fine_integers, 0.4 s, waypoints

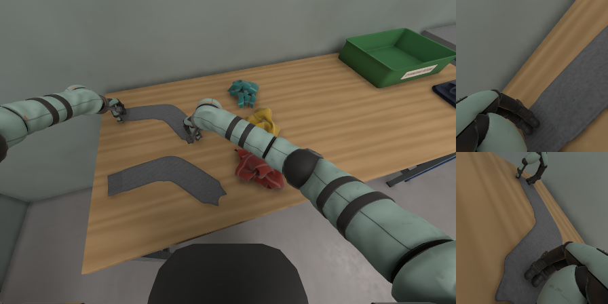R 570 135 13, 2 3 -100, 74 67 3, 34, tips 13 16 104, 18 63 105, 4 63 105. L 670 445 13, 4 1 -100, -98 -17 -4, 34, tips 13 -17 104, 18 -62 105, 4 -63 105. Base. Head 0 48. Camera 146 2 536, 55 0 -83, 0 -100 0
57032,13523,1278,12660,28637,501,3444,1266,1582,10426,1770,6252,10500,371,6320,10482,67008,44547,1297,-23840,20028,-371,3355,1269,-1654,10442,1768,-6242,10511,352,-6297,10498,0,0,0,-7,8390

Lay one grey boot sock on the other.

57064,13531,1107,12659,28638,492,2307,1265,2065,10428,1764,5543,10570,372,5721,10542,67071,44578,1064,-23842,20028,-363,2418,1269,-2144,10431,1768,-5844,10511,352,-5798,10497,-1,5,0,-19,8389
